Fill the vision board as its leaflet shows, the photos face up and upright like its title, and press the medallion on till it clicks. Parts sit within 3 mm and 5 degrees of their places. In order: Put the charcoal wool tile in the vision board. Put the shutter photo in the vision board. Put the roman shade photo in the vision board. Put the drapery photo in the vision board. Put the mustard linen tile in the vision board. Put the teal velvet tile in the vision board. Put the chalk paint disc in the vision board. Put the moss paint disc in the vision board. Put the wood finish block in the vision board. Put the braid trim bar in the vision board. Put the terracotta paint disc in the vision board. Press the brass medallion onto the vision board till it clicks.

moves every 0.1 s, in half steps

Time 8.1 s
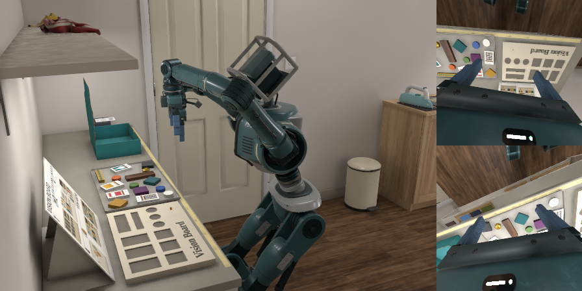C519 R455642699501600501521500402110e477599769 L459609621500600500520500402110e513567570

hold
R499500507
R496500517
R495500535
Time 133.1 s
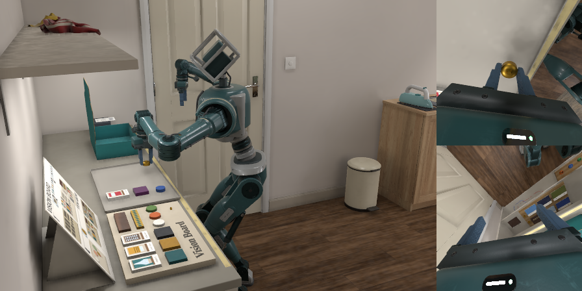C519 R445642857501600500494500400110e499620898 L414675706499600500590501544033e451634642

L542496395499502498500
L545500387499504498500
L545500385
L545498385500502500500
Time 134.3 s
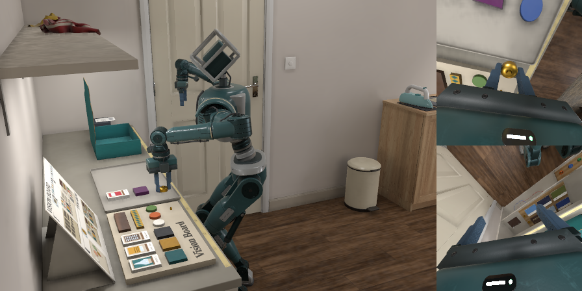C519 R446642857501600500494500400110e499620898 L443674633500600500592500538033e518612634

L539502403
L532502421497502499500
L524504440497502499500
L515506459
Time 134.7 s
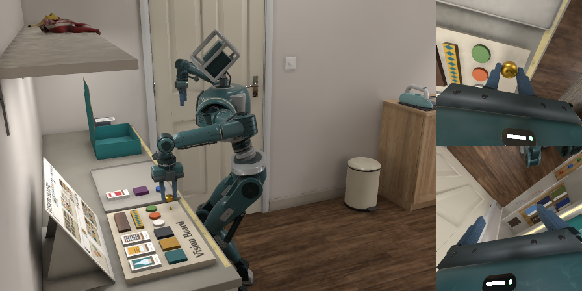C519 R446642857501600500494500400110e499620898 L450675615500600500593500536033e522611635

L509508476
L504508490
L501508497
L500506500
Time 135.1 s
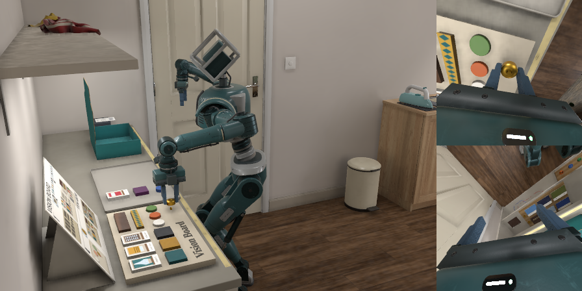C519 R446642857501600500494500400110e499620898 L451677612500600500593500536033e522611635

L500506500
L500506500
hold
hold
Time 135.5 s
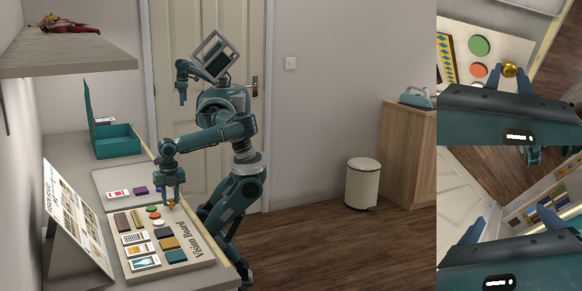C519 R446642857501600500494500400110e499620898 L451678612500600500593500536033e521611635

hold
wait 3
L498504501
L498510501
L500512500
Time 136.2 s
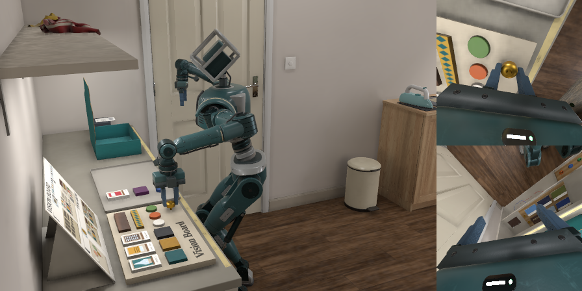C519 R446642857501600500494500400110e499620898 L451679612500600500593500536033e521611635

L500510500
L500510500
L500510500
L500510500
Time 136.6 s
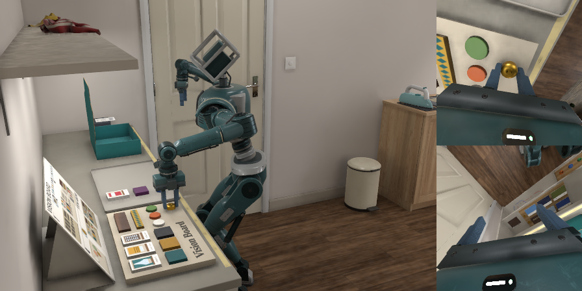C519 R446642857501600500494500400110e499620898 L451681612500600500593500536033e521611635

L500510500
L500512500
L500514500
L500520500e499510498
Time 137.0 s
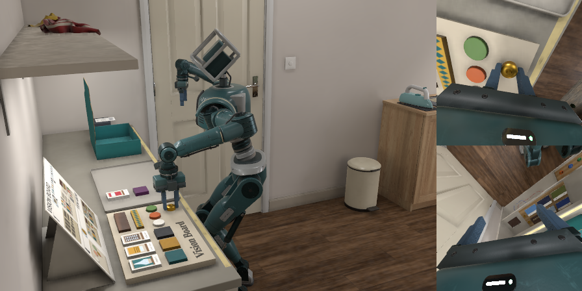C519 R446642857501600500494500400110e499620898 L451682612500600500593500536033e521611635

L500524500
L500522500
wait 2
L500512500
L500506500
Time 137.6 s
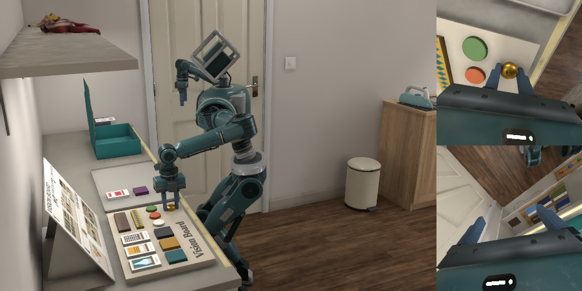C519 R446642857501600500494500400110e499620898 L451683612500600500593500536033e521612635

L500502500
L500500500
hold
hold
L500498500
L500496500
hold
hold
L500500500
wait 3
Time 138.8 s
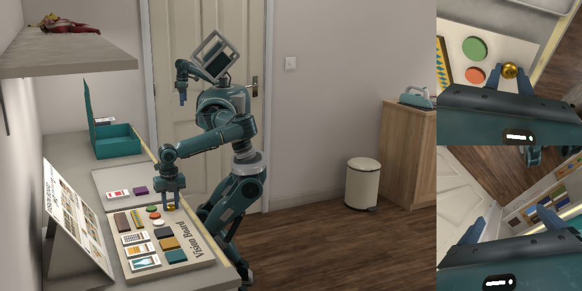C519 R446642857501600500494500400110e499620898 L451683612500600500593500536033e521612635

L500500500500500500510
L500500500500500500507
hold
hold
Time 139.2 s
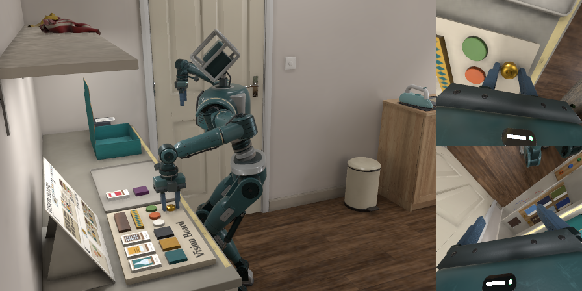C519 R446642857501600500494500400110e499620898 L451683612500600500593500536040e521612635

L500492500
L500472500
L500448500
L499422498
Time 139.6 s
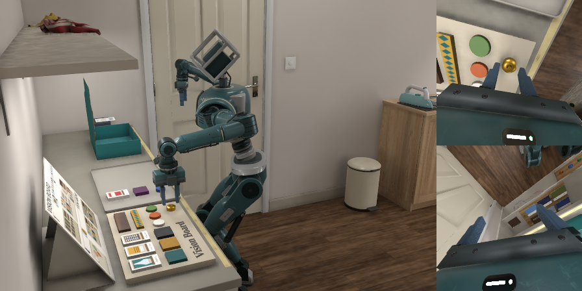C519 R446642857501600500494500400110e499620898 L451675612500600500593500536040e522611635

L501404508e509494505
L512398534502500499500e517490510
L522406552502500499540e528492514
L523428553e526488515
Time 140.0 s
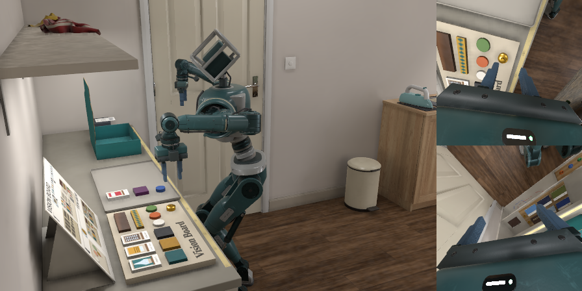C519 R446642857501600500494500400110e499620898 L454654619500600500593500536049e526609637

L517456540e517494510
L509482520e506498504
L502496506
hold
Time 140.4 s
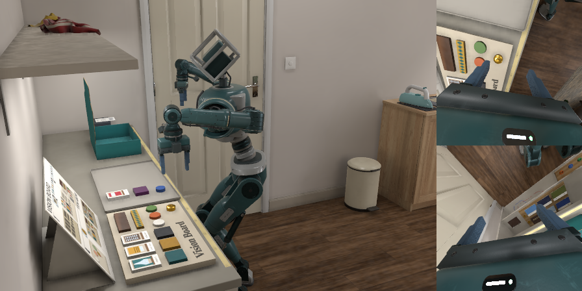C519 R446642857501600500494500400110e499620898 L456650623500600500593500536080e528608639

hold
hold
hold
hold
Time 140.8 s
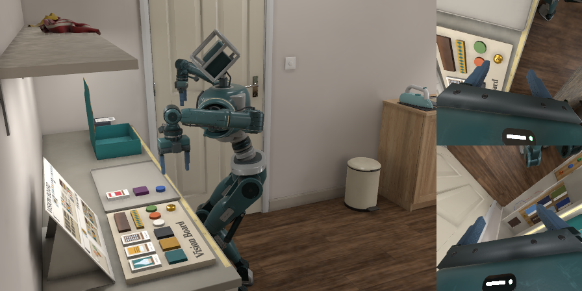C519 R446642857501600500494500400110e499620898 L456650623500600500593500536080e528608639

hold
hold
hold
hold
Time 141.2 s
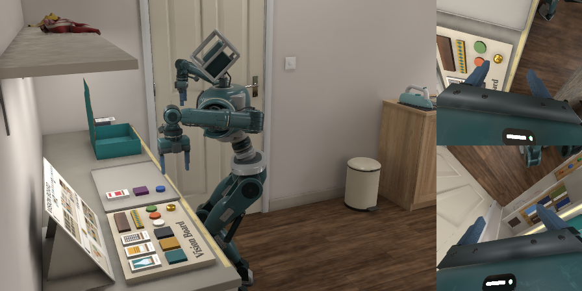C519 R446642857501600500494500400110e499620898 L456650623500600500593500536080e528608639

done
